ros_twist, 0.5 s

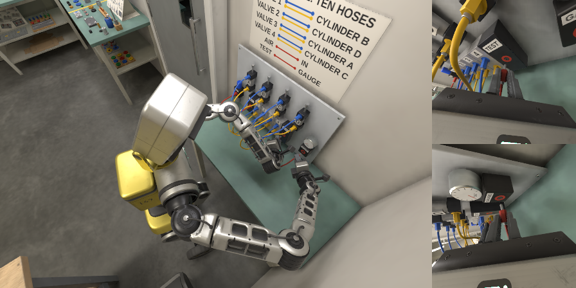R 595 -82 119, 41 81 -41, 11 -49 -86, 15. L 566 44 120, 64 67 -37, 17 -60 -78, 15. Base. Camera 110 -379 986, 16 51 -84, 93 -37 -5

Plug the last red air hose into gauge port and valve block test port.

right_twist: {linear: {x: 0.039, y: 0.011, z: 0.000}, angular: {x: 0.00, y: 0.00, z: 0.00}}
right_gripper: {position: 0.000}
left_twist: {linear: {x: 0.042, y: 0.011, z: -0.001}, angular: {x: 0.00, y: 0.00, z: 0.00}}
left_gripper: {position: 0.000}
cmd_vel: {linear: {x: 0.000, y: 0.000}, angular: {z: 0.000}}
